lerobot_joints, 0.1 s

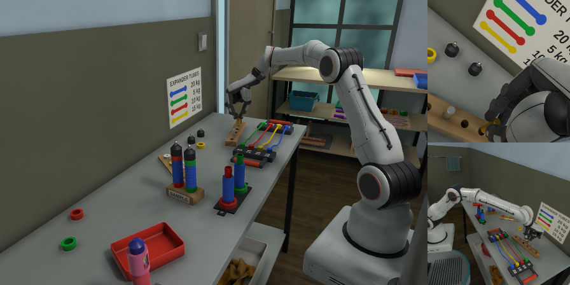R joints 30 37 64 15 67 -80, 751 -261 99, 1 -1 -100, 94 33 1, 3, tips 21 52 176, 34 74 178, 9 80 178, -14 57 87, -30 57 78. Torso joints 347. Base. Camera -74 828 567, 61 -68 -41, -75 -66 -1
{"j1.pos": 29.6, "j2.pos": 36.6, "j3.pos": 64.1, "j4.pos": 14.6, "j5.pos": 66.8, "j6.pos": -80.4, "grip.pos": 3, "thumb_x.pos": 21.4, "thumb_y.pos": 52.2, "thumb_z.pos": 176.1, "index_x.pos": 33.8, "index_y.pos": 74.3, "index_z.pos": 178.1, "middle_x.pos": 9.2, "middle_y.pos": 79.5, "middle_z.pos": 178.0, "ring_x.pos": -13.8, "ring_y.pos": 57.4, "ring_z.pos": 86.6, "little_x.pos": -29.6, "little_y.pos": 57.3, "little_z.pos": 78.0, "t1.pos": 347.0, "forward.pos": 0.0, "left.pos": 0.0, "turn_left.pos": 0.0}

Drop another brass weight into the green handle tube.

{"j1.pos": 28.6, "j2.pos": 30.4, "j3.pos": 69.3, "j4.pos": 14.0, "j5.pos": 68.5, "j6.pos": -81.3, "grip.pos": 0, "thumb_x.pos": 22.4, "thumb_y.pos": 61.2, "thumb_z.pos": 174.1, "index_x.pos": 32.8, "index_y.pos": 70.5, "index_z.pos": 176.2, "middle_x.pos": 8.2, "middle_y.pos": 74.6, "middle_z.pos": 176.0, "ring_x.pos": -13.8, "ring_y.pos": 58.4, "ring_z.pos": 82.6, "little_x.pos": -29.8, "little_y.pos": 58.0, "little_z.pos": 75.9, "t1.pos": 347.0, "forward.pos": -0.1, "left.pos": 0.0, "turn_left.pos": 0.0}
